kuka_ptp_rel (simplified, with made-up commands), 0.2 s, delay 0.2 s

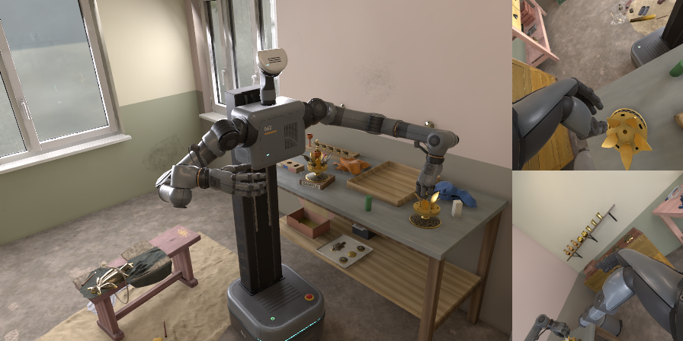R joints -22 51 36 111 -50 55 -154, 440 -343 456, 20 98 -6, 98 -20 -2, 96, tips 17 -10 123, 28 100 125, 6 105 125, -18 104 121. L joints 36 65 -27 69 -97 91 105, 543 400 175, -12 40 -91, -18 89 42, 23, tips 17 -27 124, 25 -67 124, 6 -66 124, -13 -40 67. Torso joints 662. Base. Camera 1330 -905 933, -77 49 -41, 56 82 -7

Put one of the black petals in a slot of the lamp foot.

L: GRIP(23.1)
